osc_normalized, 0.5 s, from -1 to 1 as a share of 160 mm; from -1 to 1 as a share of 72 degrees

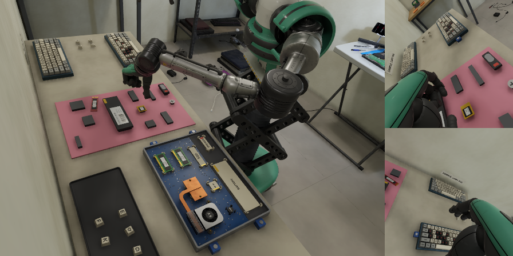R 490 -87 290, 0 0 -100, 100 0 0, 96, tips 15 -12 123, 21 106 124, 4 106 125, -13 107 122, -28 104 102. L 546 206 89, -1 0 -100, -37 93 1, 21, tips 16 -22 107, 17 -72 107, 6 -44 74, -10 -40 66, -21 -39 60. Base. Camera 568 937 620, -21 -71 -67, -98 16 14

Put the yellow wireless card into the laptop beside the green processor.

[0.000, 0.000, 0.000, 0.000, 0.000, 0.000, -1.00, 0.000, 0.000, 0.000, 0.000, 0.000, 0.000, 0.000, 0.000, 0.000, 0.000, 0.000, 0.000, 0.000, 0.000, 0.000, 0.012, -0.017, -0.223, -0.004, -0.004, -0.013, 0.55, 0.000, 0.000, 0.000, 0.000, 0.000, 0.000, 0.000, 0.000, 0.000, 0.000, 0.000, 0.000, 0.000, 0.000, 0.000, 0.000, 0.000, 0.000]
